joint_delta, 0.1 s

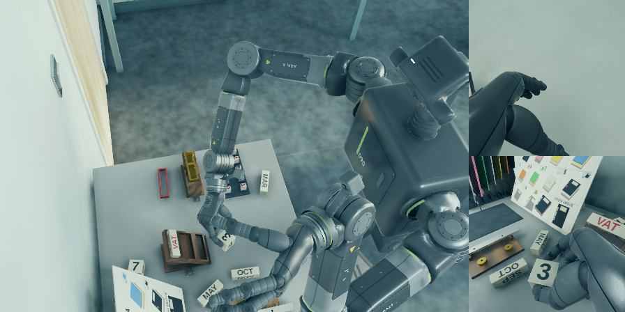R joints 79 39 -126 92 30 15 92, 413 -44 81, -32 61 -73, 82 56 11, 21, tips 15 21 124, 16 71 125, 7 44 64, -10 41 57, -22 41 51. L joints 79 22 -16 115 -7 -98 108, 508 283 752, 96 -24 11, -23 -97 -8, 96, tips 15 12 123, 21 -106 124, 4 -106 125, -13 -107 122, -28 -104 102. Torso joints 386. Base. Camera 562 520 1354, -16 -54 -82, -97 23 3

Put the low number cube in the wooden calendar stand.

R365571683541501422383485t502518496i502483495m500501499r499501499l500501499 L500500500499500500500500 B500500500
